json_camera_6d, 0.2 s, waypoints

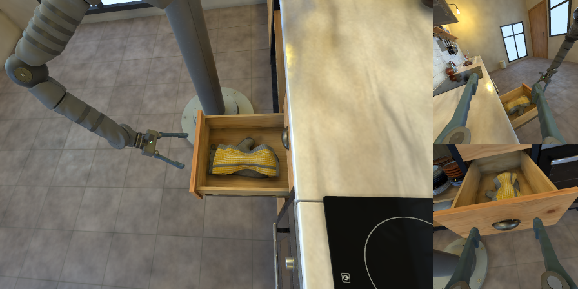R -139 25 988, 90 23 37, -6 91 -41, 124. L 193 -521 674, -38 89 -26, -75 -13 65, 124. Camera 976, -16 -41 -90
{"right": {"position": [-0.139, 0.025, 0.988], "rotation": [0.433, -0.344, -0.833, -0.059, 0.912, -0.407], "gripper": 0.124}, "left": {"position": [0.193, -0.521, 0.674], "rotation": [-0.539, -0.441, -0.718, -0.753, -0.131, 0.645], "gripper": 0.124}}

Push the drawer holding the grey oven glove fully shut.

{"right": {"position": [-0.138, 0.026, 0.989], "rotation": [0.437, -0.345, -0.831, -0.060, 0.910, -0.410], "gripper": 0.124}, "left": {"position": [0.193, -0.521, 0.674], "rotation": [-0.539, -0.441, -0.718, -0.753, -0.131, 0.645], "gripper": 0.124}}
